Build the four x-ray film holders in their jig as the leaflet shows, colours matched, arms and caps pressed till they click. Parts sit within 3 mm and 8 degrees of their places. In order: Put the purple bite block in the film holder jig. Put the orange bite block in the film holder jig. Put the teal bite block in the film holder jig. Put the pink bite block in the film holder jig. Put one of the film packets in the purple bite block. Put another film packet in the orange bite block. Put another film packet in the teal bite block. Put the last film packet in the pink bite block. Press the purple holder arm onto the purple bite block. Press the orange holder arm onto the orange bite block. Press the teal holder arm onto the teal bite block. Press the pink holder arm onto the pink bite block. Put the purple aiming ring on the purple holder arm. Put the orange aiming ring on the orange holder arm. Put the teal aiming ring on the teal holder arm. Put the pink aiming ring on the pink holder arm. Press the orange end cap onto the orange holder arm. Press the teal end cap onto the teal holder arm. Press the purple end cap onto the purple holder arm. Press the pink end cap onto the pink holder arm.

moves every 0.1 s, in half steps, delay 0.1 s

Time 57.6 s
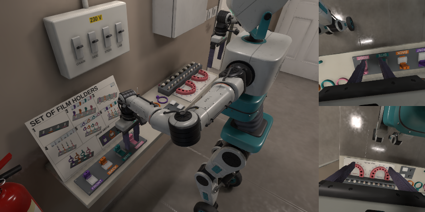C539 R589645537500600500441500419128e643593587 L479687413500600500442500419050e522603354

L582502573
L580500574
L580500574
L581502576
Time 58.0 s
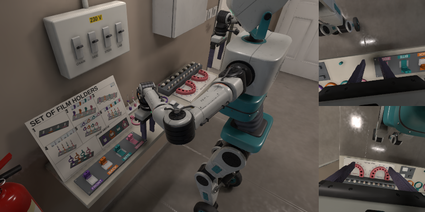C539 R589645537500600500441500419128e643593587 L494687427500600500442500419050e519605356

L579504577e456514548
L572504581502498499500
L564502586
L561504589
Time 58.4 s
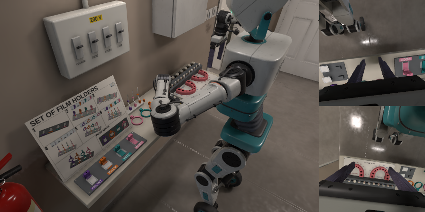C539 R589645537500600500441500419128e643593587 L512688447500600500442500418050e507610372

L557502594
L555502595
L554504596500500500500e469522618
L554504596e480520620
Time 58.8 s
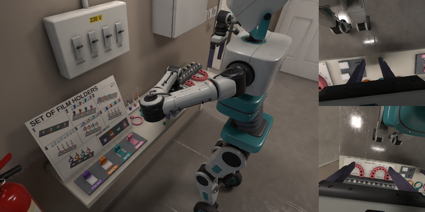C539 R589645537500600500441500419128e643593587 L525688467500600500442500418050e498617397

L553502594e492520618
L552502590e503516612
L547504581502498499500e510510601
L531514554e511512563
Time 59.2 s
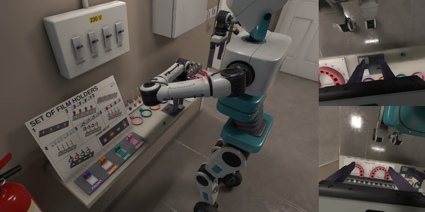C539 R589645537500600500441500419128e643593587 L536689487500600499443499418050e498620423

L513520527e508514525
L504516507
hold
hold
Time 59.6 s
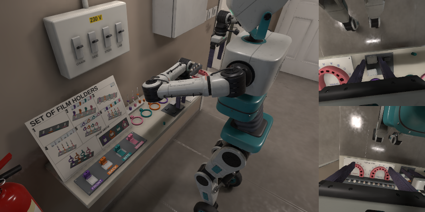C539 R589645537500600500441500419128e643593587 L538692490500600500443500418050e499622426

hold
L498506501
L498510501
L500514500
L500512500
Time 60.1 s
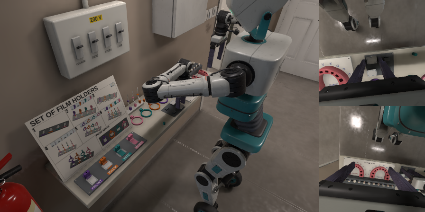C539 R589645537500600500441500419128e643593587 L537694490500600500443500418050e499623426

L500508500
hold
hold
L500500500500500500488
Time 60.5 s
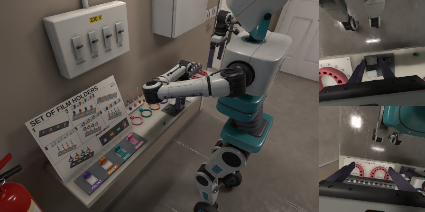C539 R589645537500600500441500419128e643593587 L537695490500600500443500418050e499623426

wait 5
L500500500500500500497
hold
hold
L498488497
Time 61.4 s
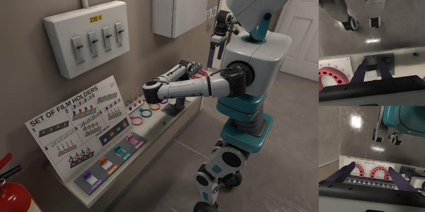C539 R589645537500600500441500419128e643593587 L537695490500600500443500418040e499623425

L490476490
L468476465
L447484436
L436488422
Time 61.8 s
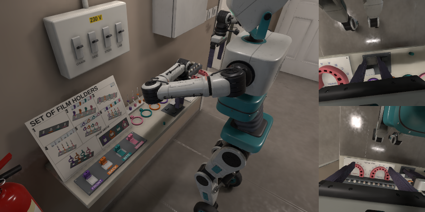C539 R589646537500600500441500419128e643593587 L534691487500600500443500418040e498621421

L431488417500502500500
L429490418
L430494416
L430496416e524470403
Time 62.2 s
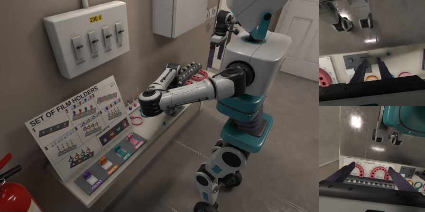C539 R589645537500600500441500419128e643593587 L519689469500600501442501418040e498617397

L431498417
L429500418
L430502416497502499500
L428500417
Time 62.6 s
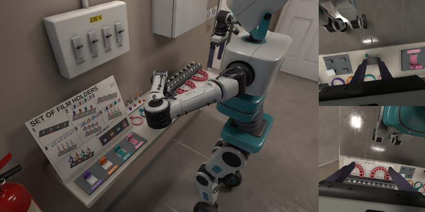C539 R589645537500600500441500419128e643593587 L502688449501600501442501418040e507610372

L428500417
L430500416
L431502417
L428504417
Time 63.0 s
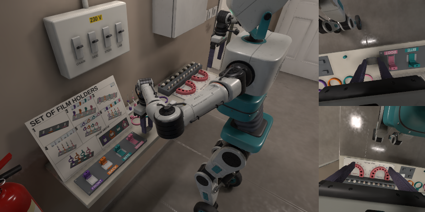C539 R589645537500600500441500419128e643593587 L487688430501600500442501419040e515606361

L428506417
L431508417498502501500
L432512419
L438514430
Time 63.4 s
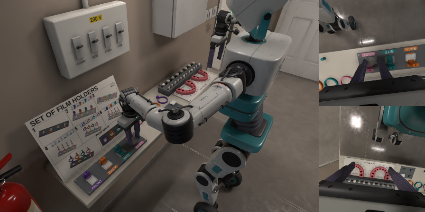C539 R589645537500600500441500419128e643593587 L472690412501600500441501419040e519605357

L451516443
L472518468
L491520489
L500512500
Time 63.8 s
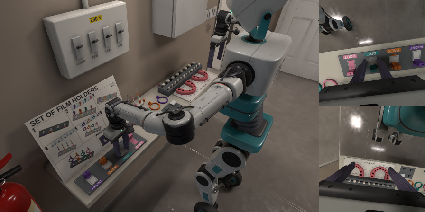C539 R589645537500600500441500419128e643593587 L463694402501600500441501419040e519606357

L500504500
hold
hold
L497502502501502502500
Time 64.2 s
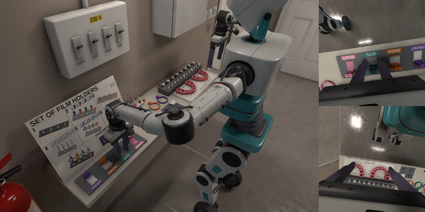C539 R589645537500600500441500419128e643593587 L463695402501600500441500419040e519606357

L496504505
L494504506
L491502505
L491500505
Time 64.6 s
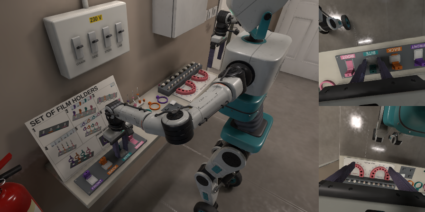C539 R589645537500600500441500419128e643593587 L462696403500600500440500420040e518606358

L492500507
hold
hold
hold
L498500501500500500510
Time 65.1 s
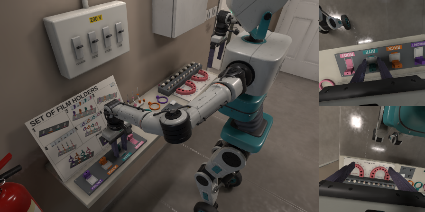C539 R589645537500600500441500419128e643593587 L461696403500600500440500420040e517607359

hold
hold
hold
hold
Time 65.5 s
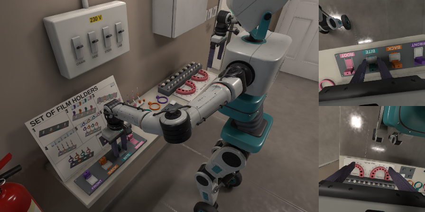C539 R589645537500600500441500419128e643593587 L461696403500600500440500420048e517607359

hold
L502492499
L503478498
L511458503500504500500
L522438515500512500500
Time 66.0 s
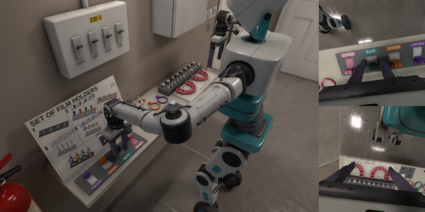C539 R589645537500600500441500419128e643593587 L461692403500600500440500420050e518605357

L538434533500522500500
L551446551499530498500
L562464566499534498500
L567482575499536498500
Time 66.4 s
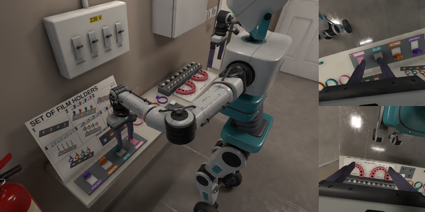C539 R589645537500600500441500419128e643593587 L470680412500600500426500432050e519604356

L570494577502536499500
Re502500499 L573500578501536497500e477500525
L571504579501536497500
L569504578500536500500
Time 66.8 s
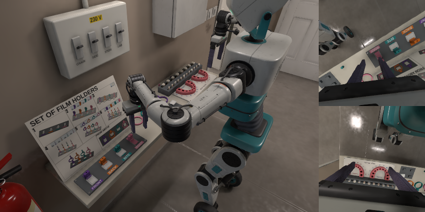C539 R589645537500600500441500419128e643593587 L485678429500600500411500455050e514605362

L570510577500536500500
L568512581502536499500
L563516584501536497500
L557516590501536497500
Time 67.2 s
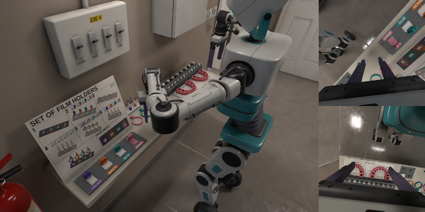C539 R589645537500600500441500419128e643593587 L500680447499600500402499481050e505609374

L550516594502536499489e459514593
L547514593502536499500e466514601
L545514594500536500500
L545516594500536500500
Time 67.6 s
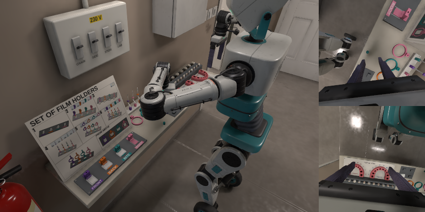C539 R589645537500600500441500419128e643593587 L511684467500600499400500509050e498613397

L546516596503536501500
L546514596503536501500
L544514592502534499500
L542514589502534499500e511506595
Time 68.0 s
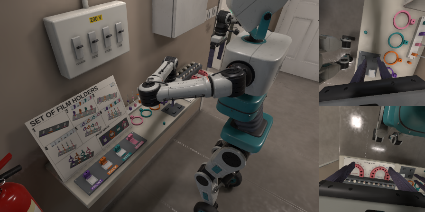C539 R589645537500600500441500419128e643593587 L521687488500600499407500536039e497617420

L533518569503526501500
L518522538503514501500
L507522512
hold
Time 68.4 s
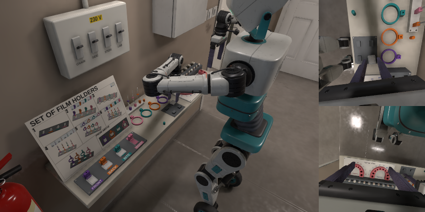C539 R589645537500600500441500419128e643593587 L527691500500600499413500550039e499619431

hold
hold
L498506501
L498512501500502500500
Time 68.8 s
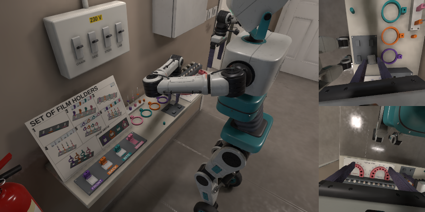C539 R589645537500600500441500419128e643593587 L527692500500600500413500550039e499619431

L500514500
L500512500
L500508500
hold
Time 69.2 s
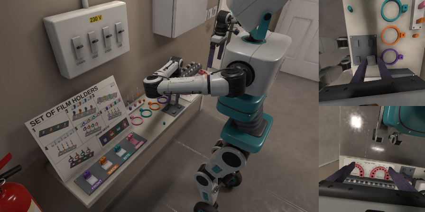C539 R589645537500600500441500419128e643593587 L527695500500600500414500551039e499620431

hold
L500500500500500500489
hold
hold
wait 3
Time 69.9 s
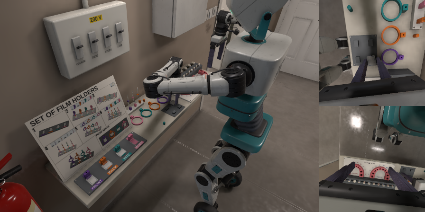C539 R589645537500600500441500419128e643593587 L527695500500600500414500551030e499620431

hold
L500500500500500500497
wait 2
L499488498500498500500
L495476491500496500500
L485478470500484500500
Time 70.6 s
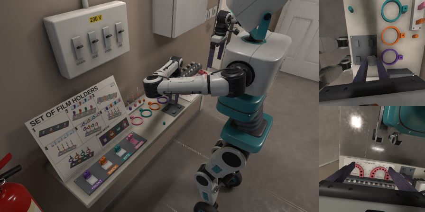C539 R589645537500600500441500419128e643593587 L526692500500600500413500549030e499619430

L473488446500472500500
L467492431500468500500
L464490426500466500500
L464490426500464500500
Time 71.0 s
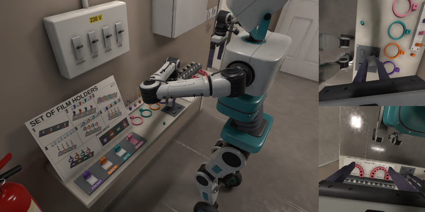C539 R589645537500600500441500419128e643593587 L520690486500600501404500528030e497618414

L466492425499464498500e500482417
L465494423499464498500
L464496426498464501500
L464498426497464499500
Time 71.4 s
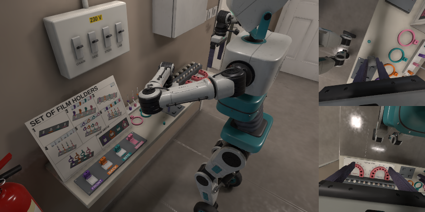C539 R589645537500600500441500419128e643593587 L512688469500600501400500501030e498615395

L464500426499464498500
L465500423500464500500
L463500424498464501500
L461500428497464499500
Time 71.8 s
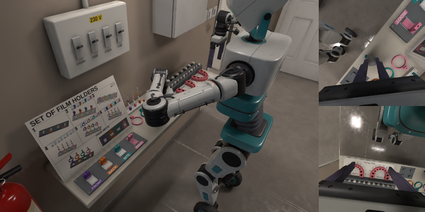C539 R589645537500600500441500419128e643593587 L504688453500600501404500473030e504612378

L457500430497464499500
L452502433498464501500
L448504438500464500500
L446506439500464500500
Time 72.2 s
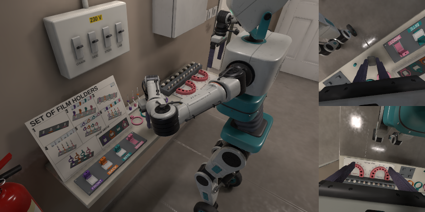C539 R589645537500600500441500419128e643593587 L494689438501600500415500448030e511609366

L445508437498464501500
L447510436498464501500
L449510440500466500500
L454510448501470502500
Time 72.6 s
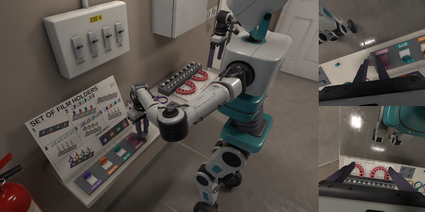C539 R589645537500600500441500419128e643593587 L482691424501600500432501427030e516607360

L461512458499476503500
L479518475498486501500
L492520491
L498512501
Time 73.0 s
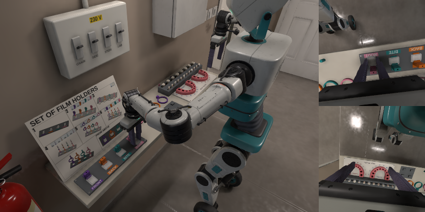C539 R589645537500600500441500419128e643593587 L477694418500600500441500419030e517607359

L501504502501500502500
hold
L502500499500500500500
L500500500
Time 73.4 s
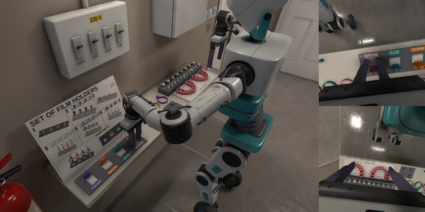C539 R589645537500600500441500419128e643593587 L477695419500600500441500419030e517607358

L497502502
L495504503
L493504504
L491502505
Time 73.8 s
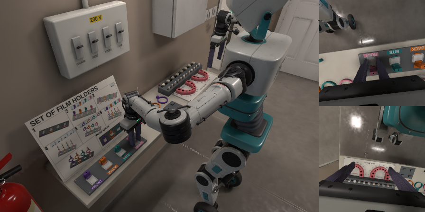C539 R589645537500600500441500419128e643593587 L476695419500600500441500419030e517607359

L492500507
L494500506
hold
L498500501
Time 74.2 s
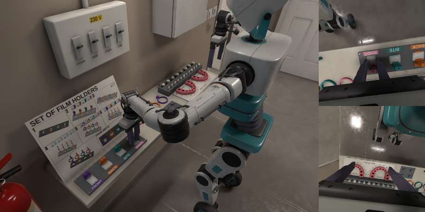C539 R589645537500600500441500419128e643593587 L475696420500600500441500419030e516608360

hold
hold
L500500500500500500510
hold
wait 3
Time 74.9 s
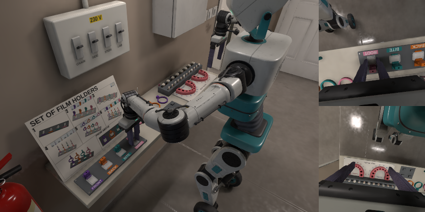C539 R589645537500600500441500419128e643593587 L475696420500600500441500419040e516608360

hold
L500498500
L501486497
L503470501
L506448515
